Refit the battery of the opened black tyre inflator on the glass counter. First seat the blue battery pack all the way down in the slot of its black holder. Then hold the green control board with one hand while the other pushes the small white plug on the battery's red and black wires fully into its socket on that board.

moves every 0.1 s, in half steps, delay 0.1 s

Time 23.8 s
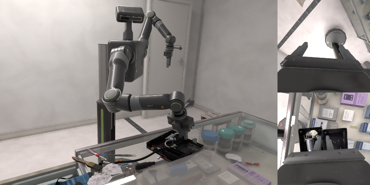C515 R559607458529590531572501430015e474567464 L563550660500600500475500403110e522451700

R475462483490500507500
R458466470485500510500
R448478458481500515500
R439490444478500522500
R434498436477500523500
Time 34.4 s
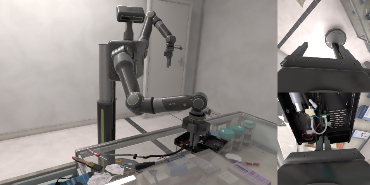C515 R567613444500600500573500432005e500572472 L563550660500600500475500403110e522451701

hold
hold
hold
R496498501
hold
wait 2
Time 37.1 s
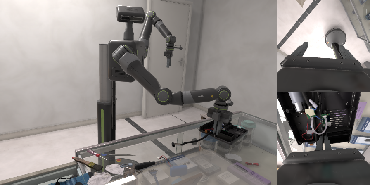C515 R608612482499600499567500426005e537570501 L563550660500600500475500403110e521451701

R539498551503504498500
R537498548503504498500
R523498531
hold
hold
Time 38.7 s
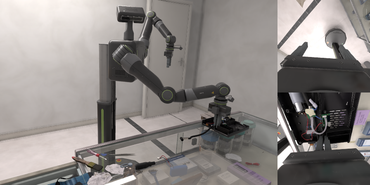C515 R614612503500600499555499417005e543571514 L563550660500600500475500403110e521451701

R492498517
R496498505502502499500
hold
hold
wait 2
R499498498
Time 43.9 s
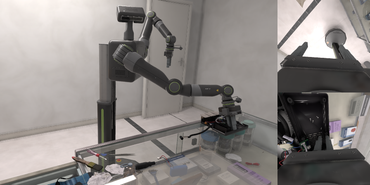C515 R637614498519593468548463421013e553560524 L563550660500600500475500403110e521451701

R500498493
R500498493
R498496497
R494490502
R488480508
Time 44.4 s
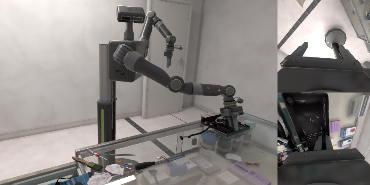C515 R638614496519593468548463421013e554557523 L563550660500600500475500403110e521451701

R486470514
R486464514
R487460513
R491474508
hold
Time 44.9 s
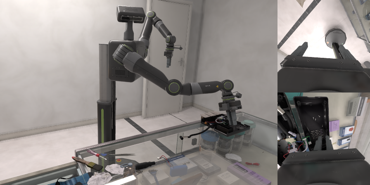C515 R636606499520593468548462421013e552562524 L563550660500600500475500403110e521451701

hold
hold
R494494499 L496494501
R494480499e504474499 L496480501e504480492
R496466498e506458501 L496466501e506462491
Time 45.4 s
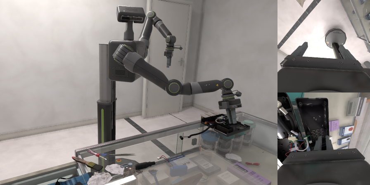C515 R635604500519593468548463421013e552562524 L563550660500600500475500403110e521451701

R497462499e506452501 L496464501e508456490
R494474499e506464501 L494472499e508466490
R494486499
hold
hold
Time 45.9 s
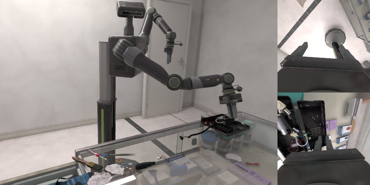C515 R635597500519593468548462421013e552555524 L563543660500600500475500403110e521443701

hold
hold
R473504506512502507503
R448512513522502514505
R440514514524500515500
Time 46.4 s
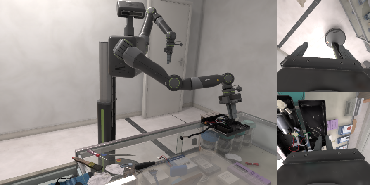C515 R633598500517594471548466419013e551556523 L563543660500600500475500403110e521443701

R440514514526500514503
R444516513524500515500
R451520513522500514500
R462524508517500511500
R471524507514500507500
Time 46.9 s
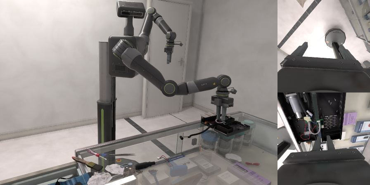C515 R619603504504600493551492414020e545563517 L563543660500600500475500403110e521443701

R482514505509500506500
hold
hold
hold
hold
R499514498
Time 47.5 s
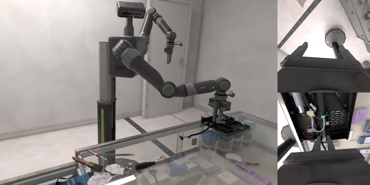C515 R615606505499600500551500414020e543564516 L563543660500600500475500403110e521443701

R499528498
R497528499
R497520499
R496510501
hold
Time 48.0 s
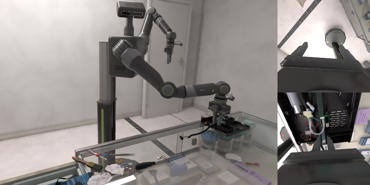C515 R615612505499600500551500414020e543565517 L563543660500600500475500403110e521443701

hold
hold
R497500499502500499480
hold
hold
hold
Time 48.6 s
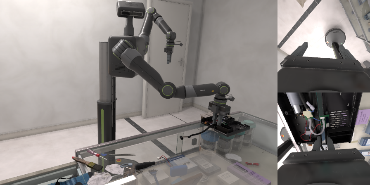C515 R615612505500600500551500414020e543565517 L563543660500600500475500403110e521443701

hold
hold
hold
hold
hold
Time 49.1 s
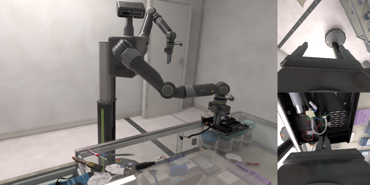C515 R615612506500600500551500414005e543565517 L563543660500600500475500403110e521443701

hold
hold
hold
hold
hold
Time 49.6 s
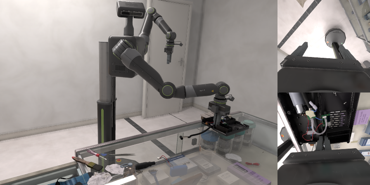C515 R615612505500600500551500414005e543565517 L563543660500600500475500403110e521443701

hold
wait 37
R486500497500506500500
R478500496500512500500
R472500494500514500500
R472498494500514500500
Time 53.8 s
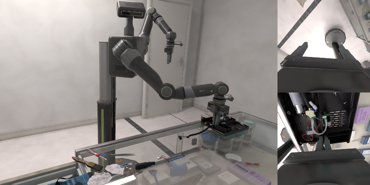C515 R613612505500600500548500412005e541567516 L564543660500600500475500403110e521443701

R472498494500512500500 L496498501
R475498495500512500500
R484498498
hold
R497498499
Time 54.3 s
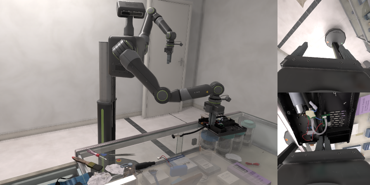C515 R608612504500600499538499408005e536572515 L563543660500600500475500403110e521443701

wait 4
R500498500
hold
hold
hold
R497498499501502502510
R497498499501502502508
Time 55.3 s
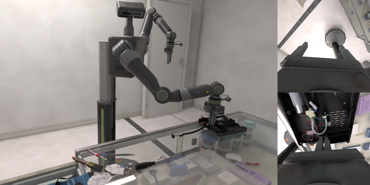C515 R608612504500600499538499408005e536572515 L563543660500600500475500403110e521443701

R497498499500500500500
hold
hold
hold
hold
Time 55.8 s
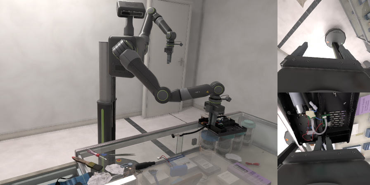C515 R608612504500600500538500407013e537572515 L563543660500600500475500403110e521443701

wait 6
R494500499
hold
hold
hold
R496484498
R498470497
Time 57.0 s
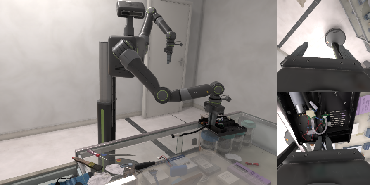C515 R608612504500600500538500407013e536572515 L563543660500600500475500403110e521443701

R507464493496500498500
R517468489492500496500
R534482482483500492500
R551494476473500489500
R560500475468500488500
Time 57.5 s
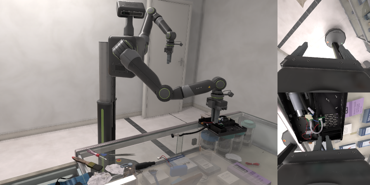C515 R612605501503600493537492408013e540568515 L563543660500600500475500403110e521443701

R560504475467500486500
R549510477472498487500
R536518481479498490500
R519526485488500493500
R507532488
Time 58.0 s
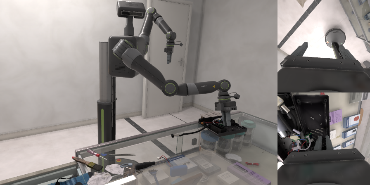C515 R627608495513593467536464414013e547562522 L564543660500600500475500403110e521443701

R501526487
R501514487
R501504487
R501500487
R499498488
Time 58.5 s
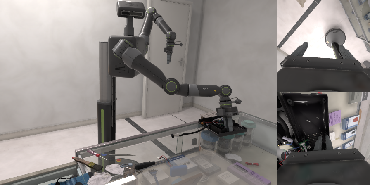C515 R629613492514593465535463414013e548560521 L563543660500600500475500403110e521443701

R499498491
R498496497
R495490503
R489476509
R484464513
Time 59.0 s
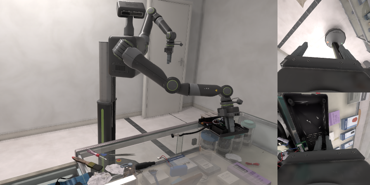C515 R630613490514593465535463414013e549558520 L563543660500600500475500403110e521443701

R481456511
R481454508
R487470502
hold
hold
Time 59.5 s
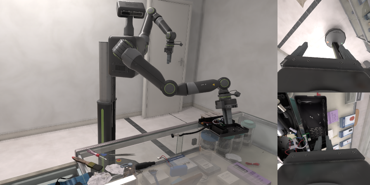C515 R626602493515593465535463414013e546563520 L563543660500600500475500403110e521443701

hold
hold
hold
hold
R470482469504502502512
R443464439509502503521
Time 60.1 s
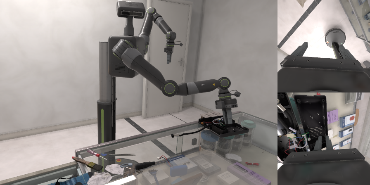C515 R625602492514593466535463414013e546563520 L563543660500600500475500403110e521443701

R431464426511502502500
R431470426511504502500
R431478426511504505500
R430482427511502505500
R430488427509502503500
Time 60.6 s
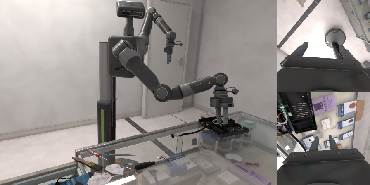C515 R607594472510596475534473410034e535566502 L563543659500600500475500403110e521443701

R430492424508502504500
R429494422508502504500
R427496423509504503500
R429494425509504503500
R429494425509502503500
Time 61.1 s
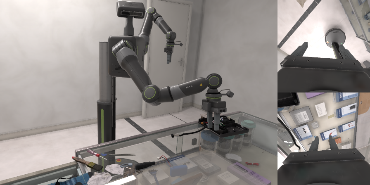C515 R588593451506598483532482407034e520564483 L563543659500600500475500403110e521443701

R429494425509502503500
R430494427508502502500
R430494427508502502500
R430494427508502504500
R431494426508504504500
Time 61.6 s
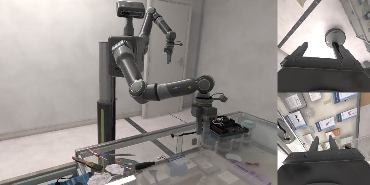C515 R566591427503600493531492405034e502554466 L563543659500600500475500403110e521443701

R434496429507504503500
R438502436507502503500
R444508444507502503500
R452518453
R459526460501500502500
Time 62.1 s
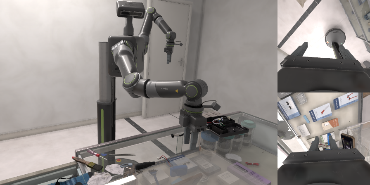C515 R551593411500600499529499404034e498547461 L563543659500600500475500403110e521443701

R466536467
R475538473500500500500
R484524487
hold
R498498504
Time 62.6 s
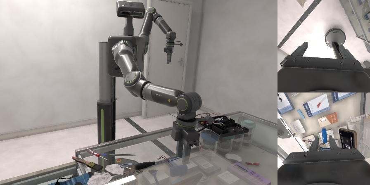C515 R545602403500600501529501404034e499545461 L563543659500600500475500403110e521443701

hold
hold
hold
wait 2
R499496506
R500494507
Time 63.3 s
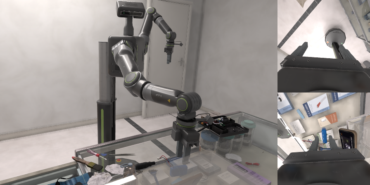C515 R545602403500600500529500404034e499545461 L563543659500600500475500403110e521443701

hold
R498496504
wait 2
R498514501
R496532498500500500496
R497536499
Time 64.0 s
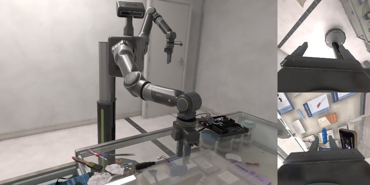C515 R545603404500600500529500404034e499545461 L563543659500600500475500403110e521443701

R498526501
R499512503
R498502504
hold
hold
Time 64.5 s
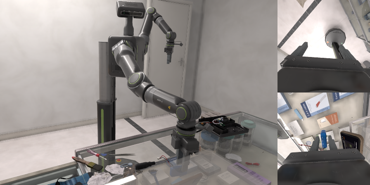C515 R545609403500600500529500404030e503546462 L563543659500600500475500403110e521443701

hold
hold
R498496504500500500493
hold
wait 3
R498498504499500498493
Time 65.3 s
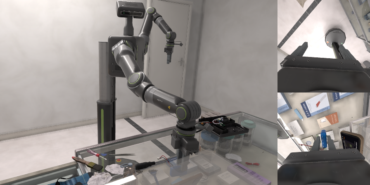C515 R545609403500600500529500404023e503546462 L563543659500600500475500403110e521443701

hold
R498498504500500500493
hold
R498498504500500500493
hold
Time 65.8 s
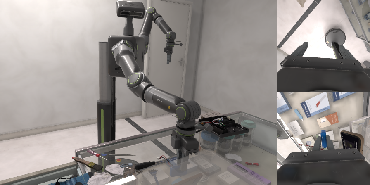C515 R545609403500600500529500404019e503546462 L563543659500600500475500403110e521443701

hold
R498482504
R499466506
R498454508
R498448511
R500440514
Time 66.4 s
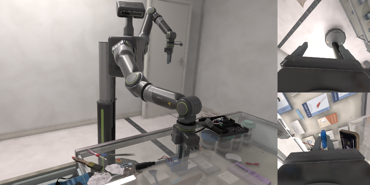C515 R545604404500600500529500404019e500546461 L563543659500600500475500403110e521443701

R503438519
R509442525
R519450528
R530460535
R541470540
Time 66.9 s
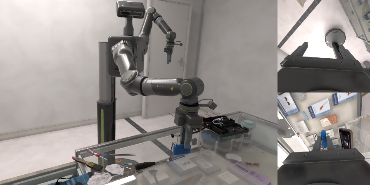C515 R548589409500600500529500404019e496543459 L563543659500600500475500403110e521443701

R550480546
R558486551
R561490553
R561490553
R563490552
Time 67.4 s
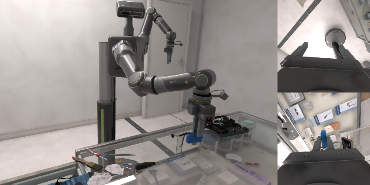C515 R563584421500600500529500404019e505545463 L563543659500600500475500403110e521443701

R558492548
R533494531
R508496512
hold
hold
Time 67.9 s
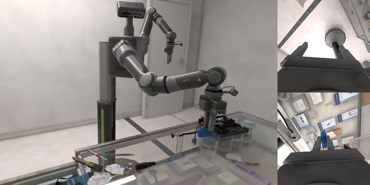C515 R575583430500600500529500404019e515546468 L564543660500600500475500403110e521443701

hold
hold
hold
hold
hold
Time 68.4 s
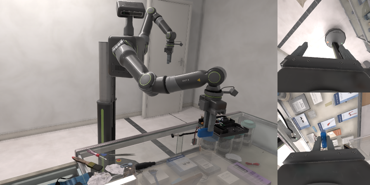C515 R575583430500600500529500404019e515546468 L563543659500600500475500403110e521443701

hold
hold
hold
hold
hold
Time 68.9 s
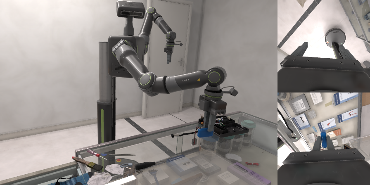C515 R575583430500600500529500404019e515546468 L563543659500600500475500403110e521443701

hold
L498498504
L502498503499502498500
L508496504496506498500
L512494504493510497500
L515494504492512496500
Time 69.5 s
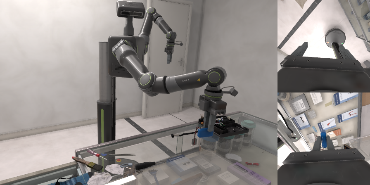C515 R575583429500600500529500404019e515546468 L564542659501600499473499404110e521444702

L519494504491514494500
L525492505490516492500
L528488506489518491500
L532488505488520489500
L535488506487522487500
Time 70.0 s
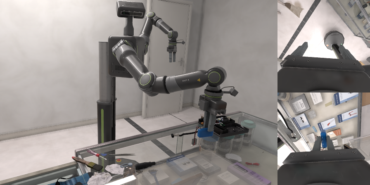C515 R575583430500600500529500404019e515546468 L571540659506599490459493409110e522453712

L537488509488526486500
L540488509487526484500
L543490510486526483500
L544492512486528483500
L545492513485530481500
